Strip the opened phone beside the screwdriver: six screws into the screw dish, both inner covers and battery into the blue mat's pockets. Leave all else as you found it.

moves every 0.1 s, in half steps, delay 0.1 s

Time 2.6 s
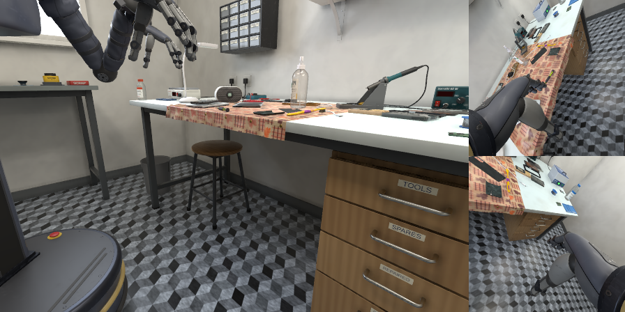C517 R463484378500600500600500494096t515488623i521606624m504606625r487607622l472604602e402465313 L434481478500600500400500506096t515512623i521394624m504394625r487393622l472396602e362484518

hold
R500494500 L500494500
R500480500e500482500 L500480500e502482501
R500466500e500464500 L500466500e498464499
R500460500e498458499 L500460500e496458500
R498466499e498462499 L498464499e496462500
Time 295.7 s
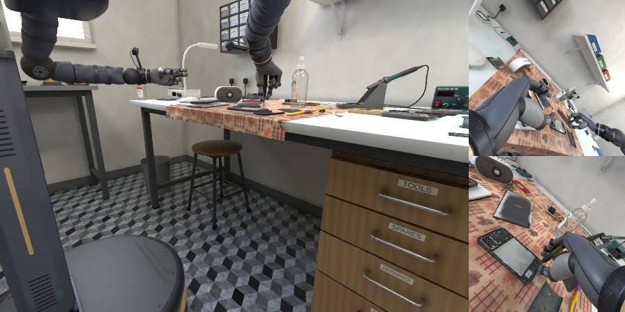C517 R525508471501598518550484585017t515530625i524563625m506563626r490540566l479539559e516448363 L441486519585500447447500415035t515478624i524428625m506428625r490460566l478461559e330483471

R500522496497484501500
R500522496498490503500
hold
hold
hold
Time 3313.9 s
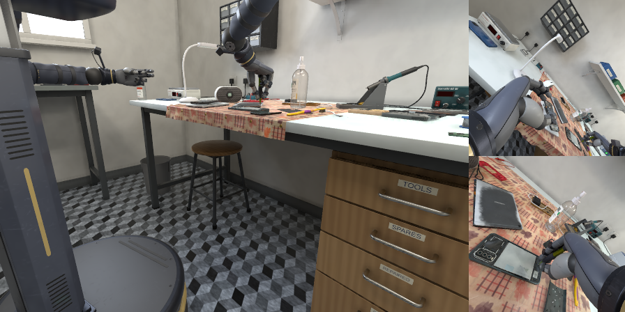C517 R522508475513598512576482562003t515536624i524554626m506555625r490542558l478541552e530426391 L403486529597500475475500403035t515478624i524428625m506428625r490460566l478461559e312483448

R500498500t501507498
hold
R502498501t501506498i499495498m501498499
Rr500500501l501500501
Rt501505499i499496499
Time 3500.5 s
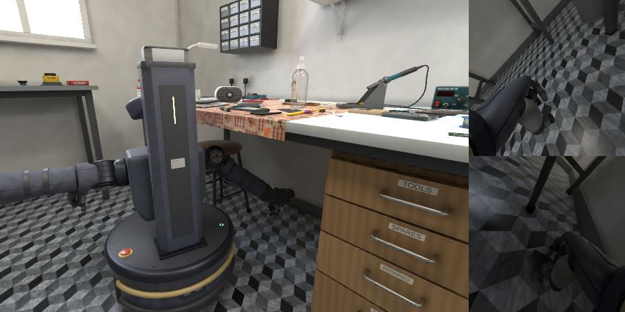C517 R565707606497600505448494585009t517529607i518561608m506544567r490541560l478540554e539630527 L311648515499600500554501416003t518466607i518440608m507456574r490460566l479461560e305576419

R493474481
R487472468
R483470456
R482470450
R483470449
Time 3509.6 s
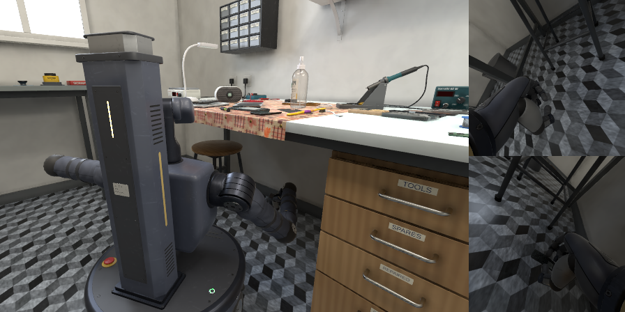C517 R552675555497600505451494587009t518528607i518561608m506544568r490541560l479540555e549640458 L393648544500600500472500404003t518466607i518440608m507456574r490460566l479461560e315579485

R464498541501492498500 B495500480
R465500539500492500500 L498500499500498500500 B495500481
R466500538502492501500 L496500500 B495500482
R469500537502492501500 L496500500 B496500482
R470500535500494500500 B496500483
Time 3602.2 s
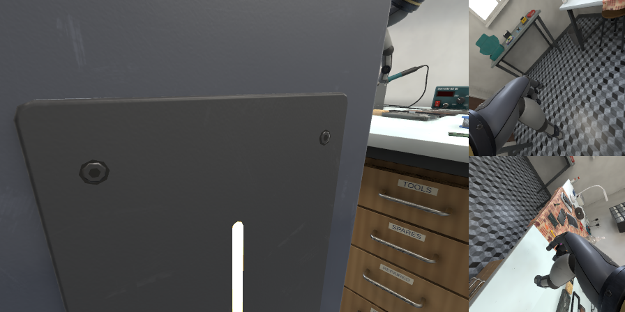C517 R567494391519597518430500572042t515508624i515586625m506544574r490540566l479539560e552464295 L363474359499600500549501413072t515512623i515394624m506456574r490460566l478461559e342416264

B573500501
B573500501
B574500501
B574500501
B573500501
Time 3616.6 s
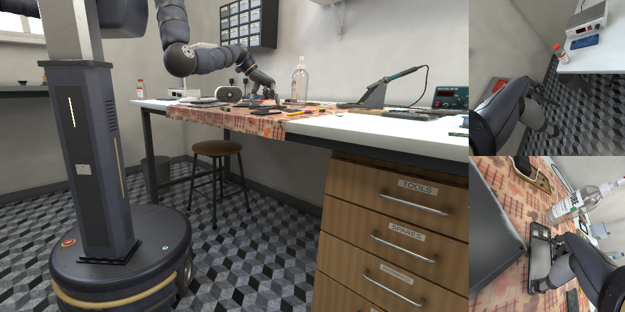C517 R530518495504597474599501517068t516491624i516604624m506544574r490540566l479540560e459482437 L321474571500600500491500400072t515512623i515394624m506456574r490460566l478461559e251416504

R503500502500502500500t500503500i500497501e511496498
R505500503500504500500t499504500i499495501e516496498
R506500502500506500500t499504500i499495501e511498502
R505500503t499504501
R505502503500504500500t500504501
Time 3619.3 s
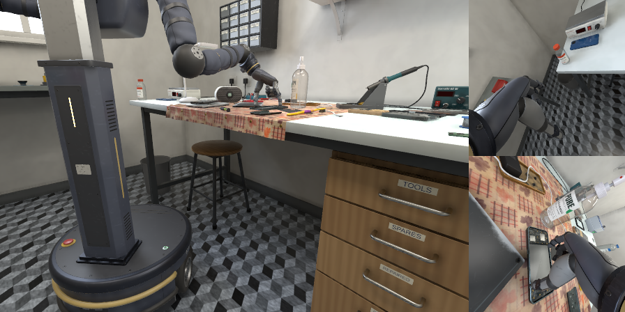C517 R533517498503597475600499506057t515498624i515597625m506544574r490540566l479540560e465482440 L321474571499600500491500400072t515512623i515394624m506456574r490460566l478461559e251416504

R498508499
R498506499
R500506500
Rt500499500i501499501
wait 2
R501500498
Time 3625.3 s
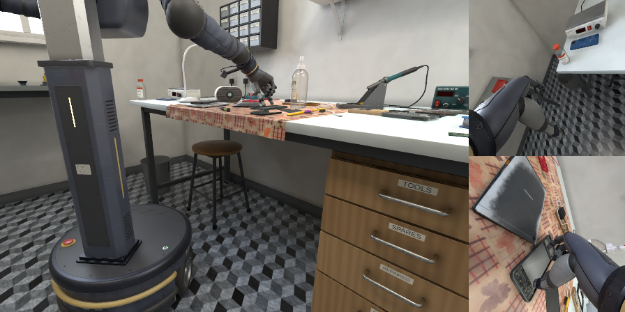C517 R533516498542589481545498589052t515501625i515593625m506543574r490540566l479539559e469459415 L321474571500600500491500400072t515512623i515394624m506456574r490460566l478461559e251416504

R497500498493466496500e500480488
R499498497496480495500
R500500500
hold
hold
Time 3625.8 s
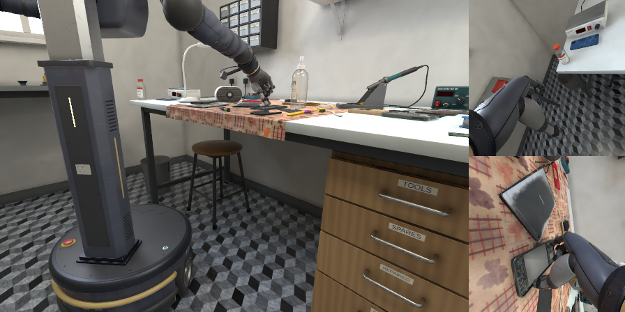C517 R532516498549586487524501597052t515501625i515593625m506543574r490540566l479539559e468455412 L321474571500600500491500400072t515512623i515394624m506456574r490460566l478461559e251415504

hold
hold
R500504500e496506502
R500508500e490514505
R500508500e487516506
R501506498e487514506
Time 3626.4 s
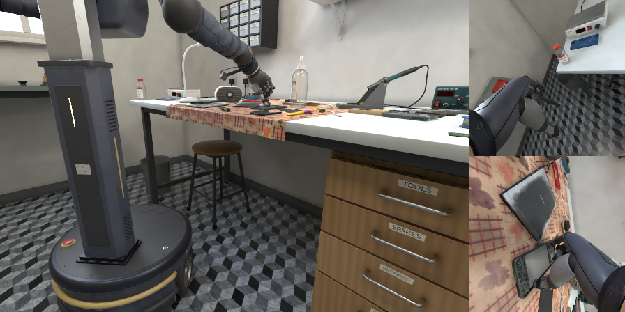C517 R532517498549586487524501597052t515501625i515593625m506543574r490540566l479539559e467457413 L321474571500600500491500400072t515512623i515394624m506456574r490460566l478461559e251416504

R501506498e492508505
R500504500e499504502
R501502503499494502500e506498499
R504502505499490502500e513492499
R507502507500488500500e516490498
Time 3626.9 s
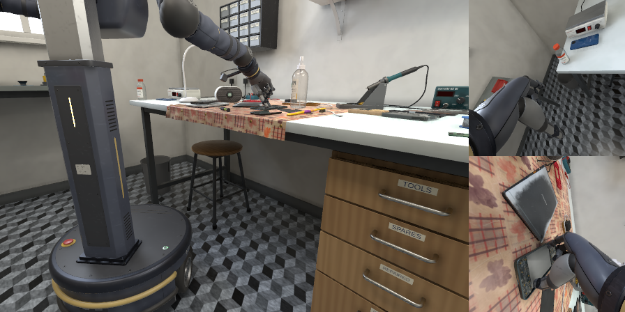C517 R532518498549587488523501597052t515501625i515593625m506543574r490540566l479539559e466459414 L321474571500600500491500400072t515512623i515394624m506456574r490460566l478461559e251416504

R507502507500488500500e516490498
R508502505500488500500e516490498
R508502505500488500500e517488499
R507502504500488500500i501502500e520486499
R507502504500490500500t500500499e517488499
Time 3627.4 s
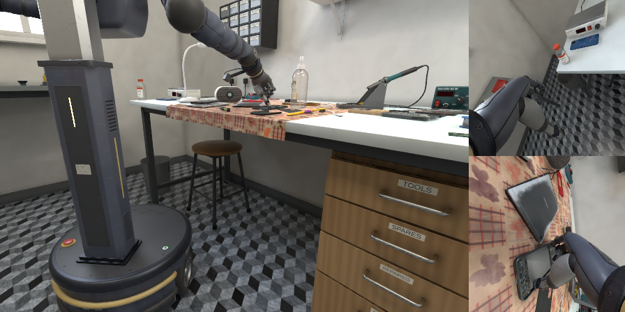C517 R534518500550586493512501599052t515501625i515592625m506543574r490540566l479539559e470456413 L321474571500600500491500400072t515512623i515394624m506456574r490460566l478461559e251415504

R505500503500494500500e512494500
Re506496502
hold
hold
R500502500
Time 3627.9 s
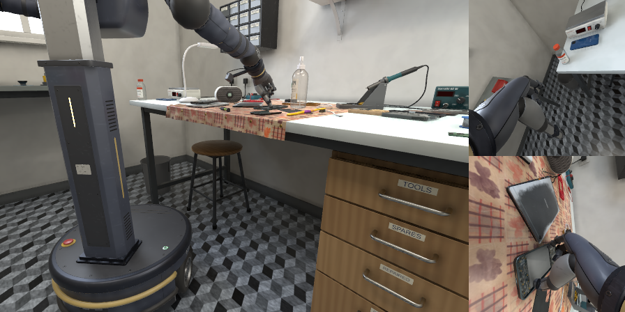C517 R535518501550586496507501600052t515501624i515593625m506543574r490540566l479539559e472454413 L321474571500600500491500400072t515512623i515394624m506456574r490460566l478461559e251415504

hold
R502502501t500500501
R502504501
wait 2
Rt501499500
hold
R503504502
R506504509501498503500i501502501e503510507
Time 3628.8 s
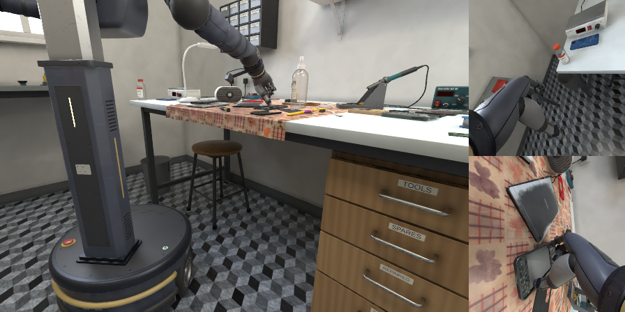C517 R535518501550586496507501600052t515501625i515592625m506543574r490540566l479539559e472454413 L321474571500600500491500400072t515512623i515394624m506456574r490460566l478461559e251415504

R512506515501496503500e509516513
R518506521500492500500i501503500e516512515
R517506525498486499500e524508518
R518506528499484502500i501504499e528508520
R516506527499482502500e529504518
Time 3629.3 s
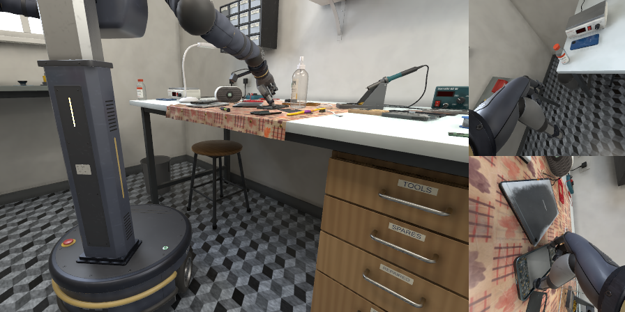C517 R538518507551586500499500600052t515500625i515591626m506543574r490540566l479539559e475457417 L321474571500600500491500400072t515512623i515394624m506456574r490460566l478461559e251416504

R515506529499480502500i501505499e533498519
R513506528499478502500e533496519
R512506526500476500500e530496517
R508506524500474500500e527500517
R507504526499474502500t501500499i501505499e522508521
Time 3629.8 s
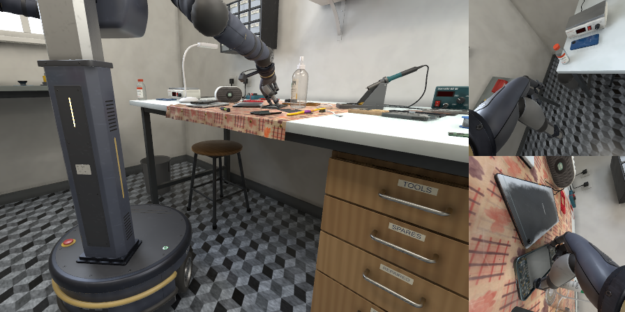C517 R542518514549586510479500598052t515501625i515592626m506543574r490540566l479539559e483457421 L321474571500600500491500400072t515512623i515394624m506456574r490460566l478461559e251415504

R506504528499474502500i502505499e516516527
R505504529500474500500i502505499e518514528
R504504531500478500500
R501504532500480500500
R501504524500486500500t501499501
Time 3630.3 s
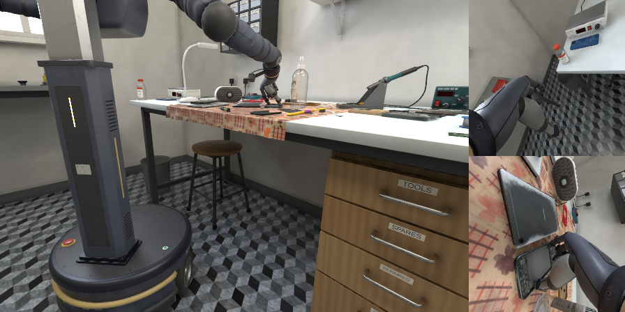C517 R543518522546586521458501591052t515502624i515594625m506543574r490540566l479539559e489459427 L321474571500600500491500400072t515512623i515394624m506456574r490460566l478461559e251415504

R500504512499494502500
hold
hold
R500500500500500500500t501498500i500503500
hold
hold
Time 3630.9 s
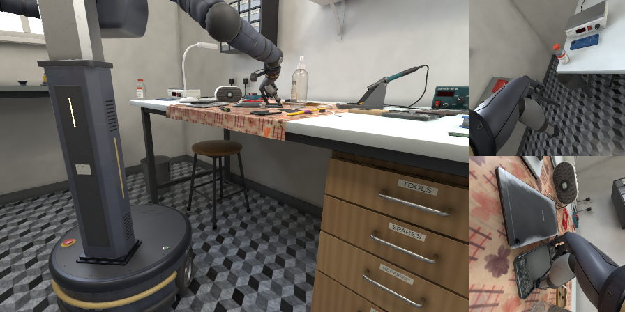C517 R542518524545587522454501589052t516501625i516594625m506543574r490540566l479539559e491459430 L321474571500600500491500400072t515512623i515394624m506456574r490460566l478461559e251415504

hold
Ri500502500
R501502506500498500500i500501500
R502504516500494500500t500498499
R503504525500492500500
R504504534500492500500
R505504541i500501500
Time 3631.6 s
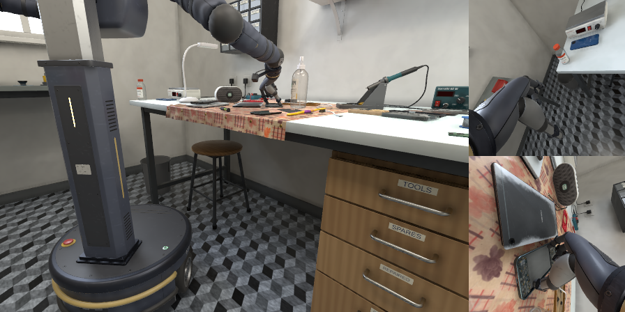C517 R543518528544586524451501587053t516500624i515593626m506543574r490540566l479539559e493459432 L321474571500600500491500400072t515512623i515394624m506456574r490460566l478461559e251415504

R505504544499498502500t499500500
R505504544
R505502544
R505502544500502500500
R505502544i501501499
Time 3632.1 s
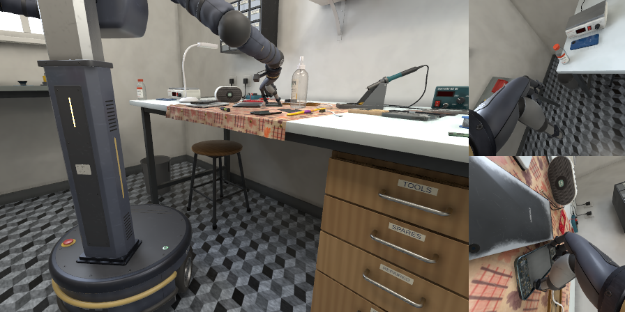C517 R544518540543587525449500586053t515500624i514593626m506543574r490540566l479539559e499460441 L321474571500600500491500400072t515512623i515394624m506456574r490460566l478461559e251415504

R505502544t501501500
R505502544t501501501
R506502542
R506502542498502499500
R508502543
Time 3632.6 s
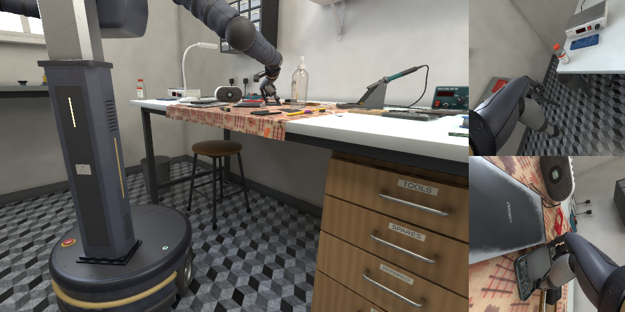C517 R545518552543587525450500587053t515500625i515593625m506543574r490540566l479539559e503462450 L321474571500600500491500400072t515512623i515394624m506456574r490460566l478461559e251415504

R507502545500502500500i501502501
R507502545
R506502542500502500500
R506502542500502500500t500500499
R508502543500502500500
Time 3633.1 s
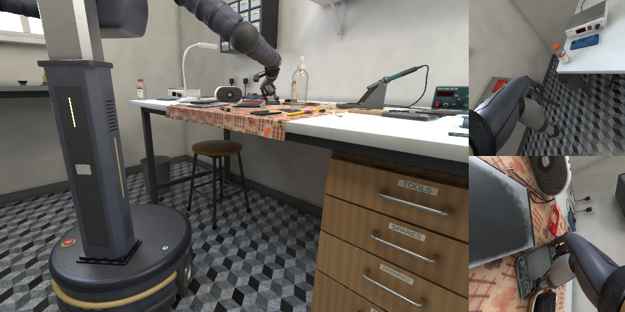C517 R547518564544587524452500588052t515501625i515593626m506543574r490540566l479539559e507463461 L321474571500600500491500400072t515512623i515394624m506456574r490460566l478461559e251415504

R511504543i500501500
R508502543500504500500
R506502542i500500499
R506502542498504499500
R506502539498504499500i501500499
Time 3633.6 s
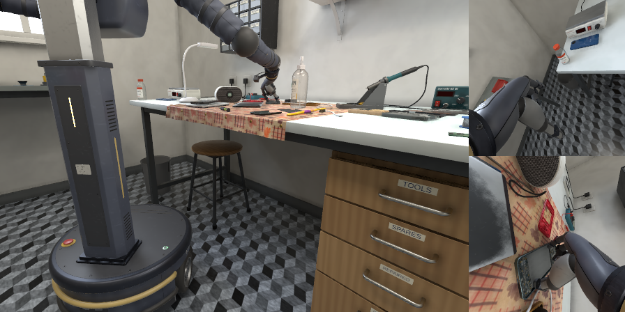C517 R549518575544587523454500589052t515501624i515593625m506543574r490540566l479539559e508464473 L321474571500600500491500400072t515512623i515394624m506456574r490460566l478461559e251415504

R504502531i501500500
R503502521
hold
hold
hold
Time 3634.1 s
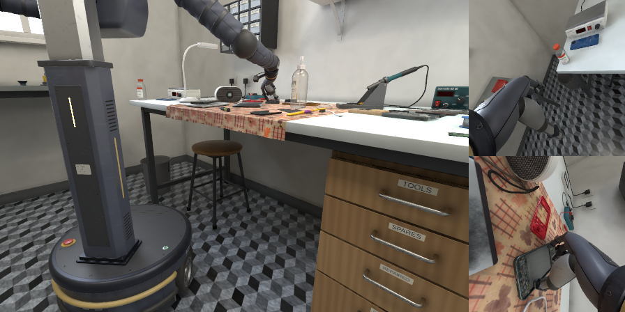C517 R550518581545587522455501589052t515501624i515593625m506543574r490540566l479539559e508464481 L321474571500600500491500400072t515512623i515394624m506456574r490460566l478461559e251415504

hold
R501502498t500499501i500501501 B501500500
R502502494 B503500500
R501502491 B504500500
R500504488 B505500500
R500504486 B507500500
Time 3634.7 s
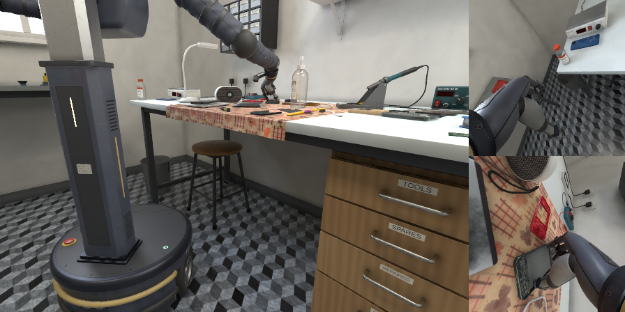C517 R550518581545587522455501589051t515501625i515592626m506543574r490540566l479539559e508464481 L321474572500600500491500400072t515512623i515394624m506456574r490460566l478461559e251415505

R499504483500500500500 B508500500
R500504481t500498499i501502499 B509500500
R500504478 B510500500
R499504476 B512500500
R500502474 B513500500
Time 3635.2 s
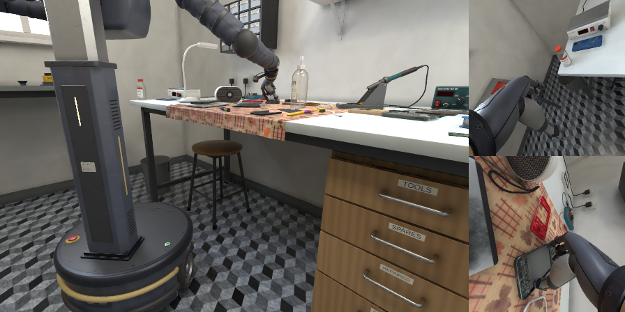C517 R550518581545586522455501590052t515501624i515593625m506543574r490540566l479539559e508464480 L321474577500600500491500400072t515512623i515394624m506456574r490460566l478461559e251415509

R498502473t501498500 B513500500
R498502470 B514500500
R499502468 B515500500
R499502468 B515500499
R497504467 B516500499
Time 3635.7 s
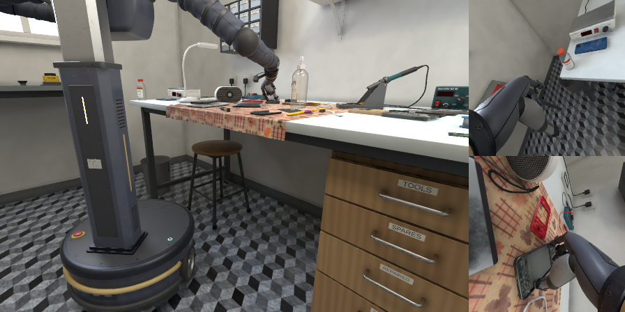C517 R550518581545587522455501590052t515501624i515593625m506543574r490540566l479539559e509463480 L322474585500600500491500400072t515512623i515394624m506456574r490460566l478461559e252415517

R498504466 B516500500
R498504466 B516500500
R498502466 B516500500
R498502466 B517500500
R498502466 B516500500
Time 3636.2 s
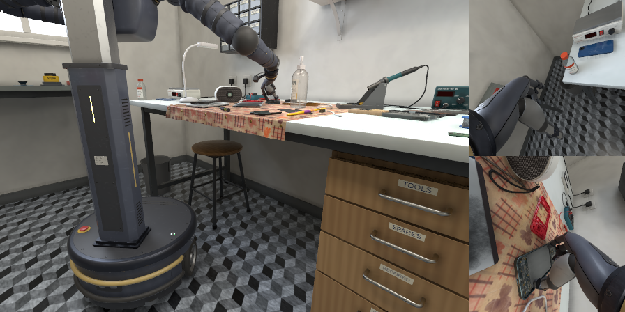C517 R550518581545587522456501590052t515501624i515593625m506543574r490540566l479539559e508462480 L323474594500600500491500400072t515512623i515394624m506456574r490460566l478461559e253415526

R497502467 B516500500
R499502468i501500500 B515500500
R499504468 B515500500
R498504470 B514500500
R498502473 B513500500
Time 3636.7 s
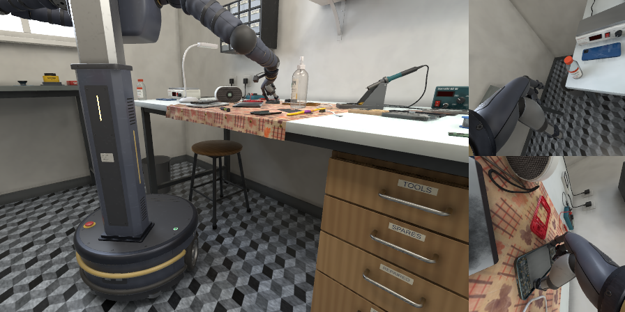C517 R550518581545586522456500590053t515501624i515593625m506543574r490540566l479539559e507461481 L324474603500600500491500400072t515512623i515394624m506456574r490460566l478461559e253415535

R500502474 B512500500
R499504476 B511500500
R498504477 B510500499
R499502480i500501501 B509500499
R499502483 B508500500
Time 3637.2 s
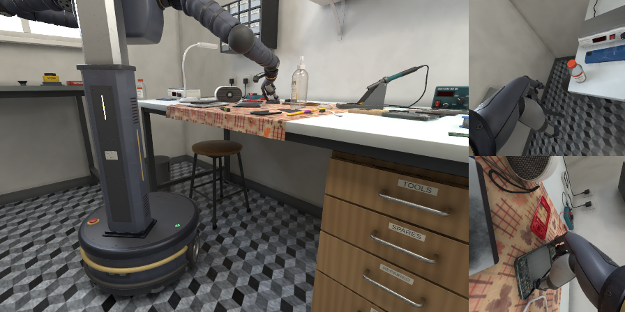C517 R550518581545587522456500590053t515501624i515593625m506543574r490540566l479539559e505460482 L324474609500600500491500400072t515512623i515394624m506456574r490460566l478461559e254415541

R500502486 B507500500
R500504488i501500500 B505500500
R501502491 B504500500
hold
hold
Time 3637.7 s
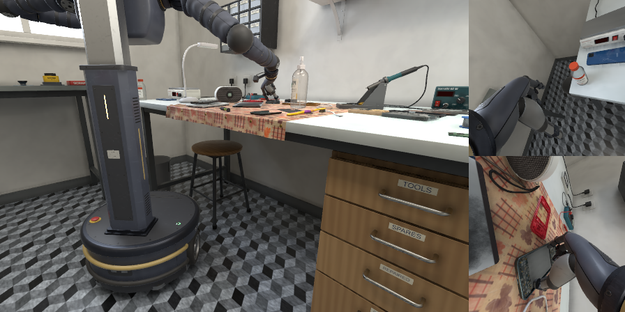C517 R550518581545587522456500590053t515500624i515593626m506543574r490540566l479539559e504460483 L325474612500600500491500400072t515512623i515394624m506456574r490460566l478461559e254415545

Ri501500499
hold
Rt501500500
Rt501500500
R501502498500498500500
Rt500501500
